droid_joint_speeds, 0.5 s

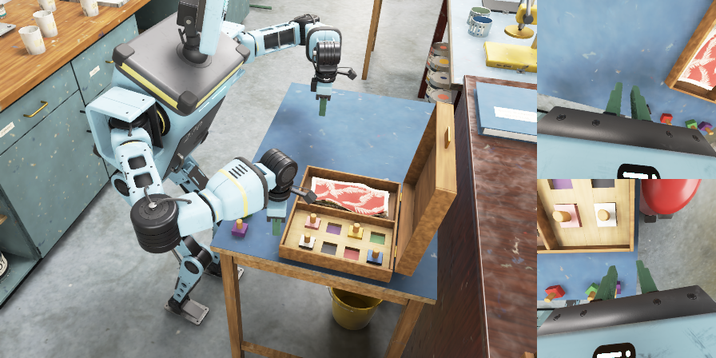R joints 116 48 -88 113 -91 91 -135, 466 -213 117, 0 0 -100, 35 -94 0, 34. L joints 116 62 -77 124 -84 100 -102, 414 277 178, 1 0 -100, 26 -97 0, 16. Torso joints 396. Base. Camera 775 -927 996, -31 67 -67, 91 42 0

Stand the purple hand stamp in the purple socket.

[0.00, 0.01, 0.00, 0.01, 0.00, 0.00, 0.00, 0.69, 0.00, 0.00, 0.00, 0.01, 0.00, 0.00, 0.01, 0.85, 0.000, -0.038, -0.042, 0.043]
